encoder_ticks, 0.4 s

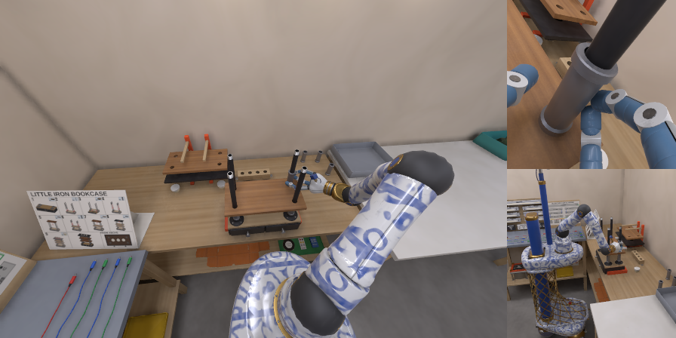R joints 55 45 15 116 -98 -67 112, 534 -104 1011, 70 68 -24, 70 -72 0, 33, tips 0 -57 147, 7 4 147, -7 4 147. Torso joints 583. Base. Head -6 46. Camera 20 143 1609, 69 -7 -72, -10 -100 0
2677,2559,2220,3366,938,1290,3322,33,0,-57,147,7,4,147,-7,4,147,583,0,0,2048,1983,2568

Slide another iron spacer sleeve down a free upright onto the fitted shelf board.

2696,2552,2206,3360,913,1268,3336,32,0,-56,147,7,4,147,-7,4,146,583,0,0,2048,1982,2568
